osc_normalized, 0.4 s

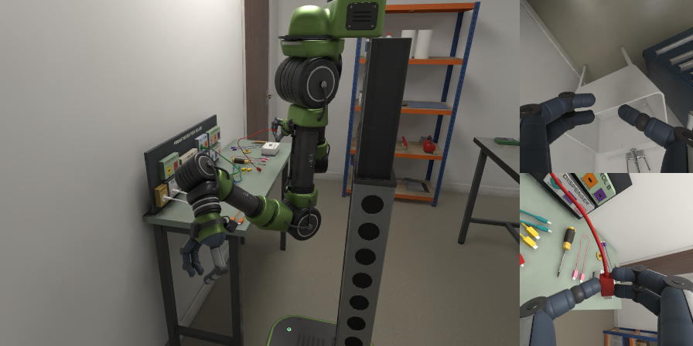R 352 -637 1084, 74 -56 -37, 7 -48 87, 11, tips 0 -14 128, 12 14 130, -12 14 130. L 253 520 1052, 9 28 -96, -85 52 7, 27, tips 0 22 129, 12 -21 131, -12 -21 130. Base. Camera -25 1064 1544, 24 -90 -37, -97 -26 0

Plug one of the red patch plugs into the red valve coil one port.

[0.002, -0.012, 0.100, -0.441, 0.165, 0.608, 1.00, 0.000, 0.017, -0.016, 0.000, 0.000, 0.000, 0.000, -0.013, -0.002, 0.000, 0.000, 0.000, 0.000, 0.000, 0.000, 0.58, 0.000, 0.000, 0.000, 0.000, 0.000, 0.000, 0.000, 0.000, 0.000, 0.000, 0.000, 0.000]
